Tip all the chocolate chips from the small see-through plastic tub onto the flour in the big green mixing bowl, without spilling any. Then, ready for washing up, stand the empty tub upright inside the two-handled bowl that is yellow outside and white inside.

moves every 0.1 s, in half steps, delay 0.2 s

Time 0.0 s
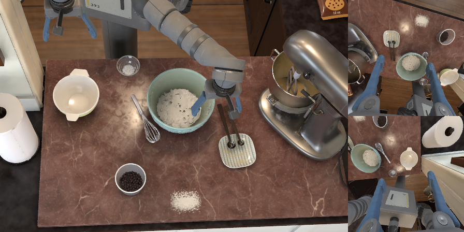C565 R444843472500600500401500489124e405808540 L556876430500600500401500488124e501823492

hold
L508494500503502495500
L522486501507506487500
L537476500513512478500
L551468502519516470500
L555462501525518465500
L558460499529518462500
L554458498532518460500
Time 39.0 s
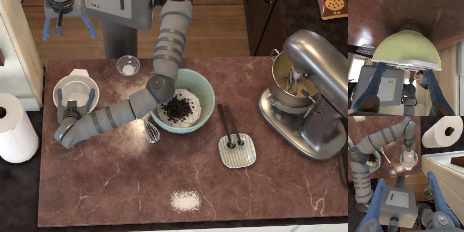C565 R444843472500600500401500489124e405808540 L437947478497553585400500497105e513895457

L500500500500500500509
hold
hold
L500498500
L500486500
L500470498
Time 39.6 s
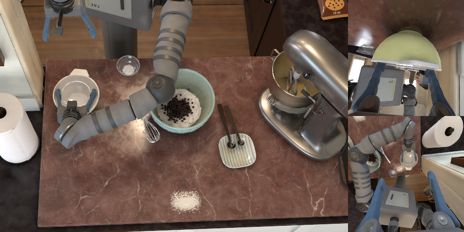C565 R444843472500600500401500489124e405808540 L437947478497553585400500497114e513895457

L499448496
L500430492500500500510
L500412484
L502400474
L502400464e486436507
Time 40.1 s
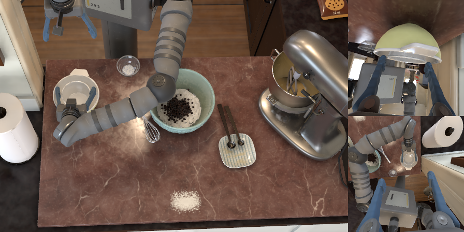C565 R444843472500600500401500489124e405808540 L437939477497553585400500496114e513890457

L501408459e477438509
L501424461
L500442465
L500462475
hold
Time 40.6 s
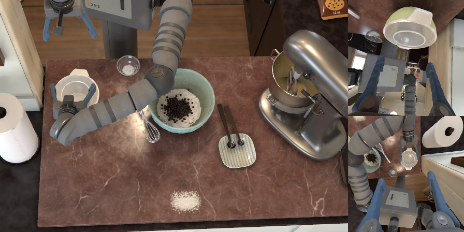C565 R444843472500600500401500489124e405808540 L437922470497553585400500496124e510879458

hold
hold
hold
hold
hold
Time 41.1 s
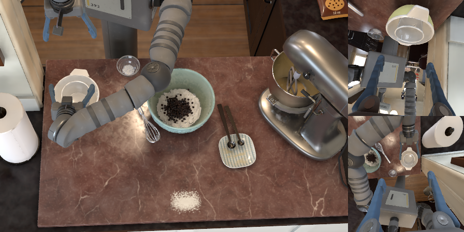C565 R444843472500600500401500489124e405808540 L437918468497553585400500496124e508877459

hold
hold
hold
hold
hold
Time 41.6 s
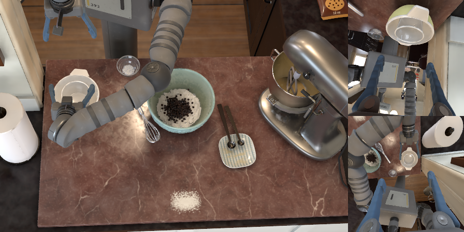C565 R444843472500600500401500489124e405808540 L437918468497553585400500497124e508877459

hold
hold
hold
hold
hold
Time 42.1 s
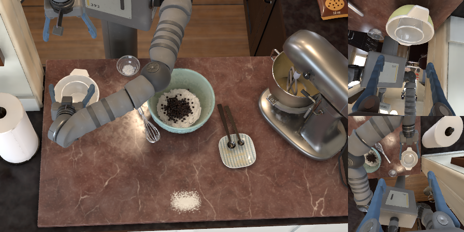C565 R444843472500600500401500489124e405808540 L437918468497553585400500497124e508877459

done
